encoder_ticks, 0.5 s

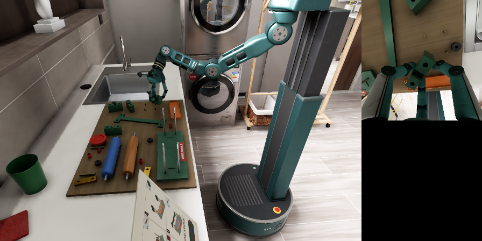R joints 18 50 64 41 -88 125, 661 -96 103, 9 10 -99, -70 -70 -13, 35, tips 0 -23 154, 23 14 153, -23 13 153. Torso joints 717. Base. Camera 637 999 672, -8 -83 -56, -99 11 -2
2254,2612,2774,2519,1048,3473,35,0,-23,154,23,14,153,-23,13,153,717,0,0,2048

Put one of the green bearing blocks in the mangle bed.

2129,2679,2840,2581,906,3511,19,0,-7,146,17,9,150,-17,10,150,717,0,0,2048
